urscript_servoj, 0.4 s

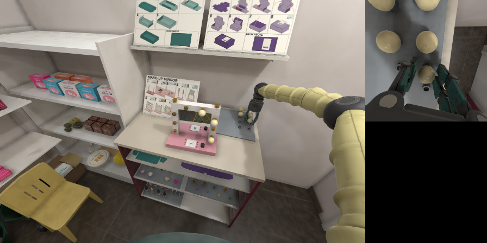R joints 100 34 52 51 121 75 39, 956 -434 42, -8 4 -100, -51 -86 0, 43. Torso joints 676. Base. Camera 137 3 676, 78 4 -63, 5 -100 0
servoj([1.7394, 0.5908, 0.9015, 0.8920, 2.1185, 1.3007, 0.6894])
rq_move(157)
set_torso([0.676])
set_base([0.000, 0.000, 0.0000])

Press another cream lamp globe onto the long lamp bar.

servoj([1.7394, 0.5915, 0.9019, 0.8934, 2.1183, 1.2989, 0.6898])
rq_move(248)
set_base([0.000, 0.000, -0.0002])
